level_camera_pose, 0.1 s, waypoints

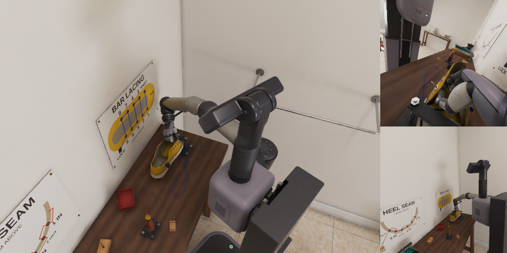R -63 1011 841, 43 85 -31, -36 -15 -92, 0, tips 14 33 91, 16 43 92, 6 36 55, -8 34 49. Base. Camera 1098, 0 73 69, 100 0 0
R484753460543585469464485408000t500500500i500500500m500500500r500500500 B500500500

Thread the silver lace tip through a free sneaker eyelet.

R485753460545583468464484408000t502507496i501493496m500500498r500501499
